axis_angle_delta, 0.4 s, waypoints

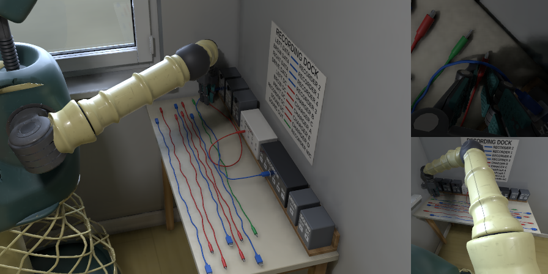R 787 271 786, 0 1 -100, 96 28 0, 17. Base. Camera 76 -1419 1904, 31 75 -59, 92 -38 0

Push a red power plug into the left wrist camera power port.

position: -0.1 0.0 -1.0; rotation: 0.11 -0.38 0.92 0.8
base: 0.0 0.0 0.1
